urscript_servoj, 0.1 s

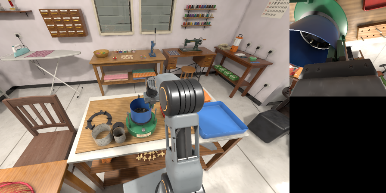R joints 8 23 99 0 58 0, 517 -67 211, 0 0 -100, -14 -99 0, 4. Torso joints 506. Base. Camera 21 140 744, 73 -24 -64, -31 -95 0
servoj([0.1432, 0.3999, 1.7224, -0.0051, 1.0155, -0.0001])
rq_move(245)
set_torso([0.506])
set_base([0.000, 0.000, 0.0000])

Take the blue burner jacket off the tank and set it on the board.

servoj([0.1446, 0.3579, 1.6770, -0.0009, 1.1014, -0.0038])
rq_move(255)
set_base([0.000, 0.000, -0.0001])
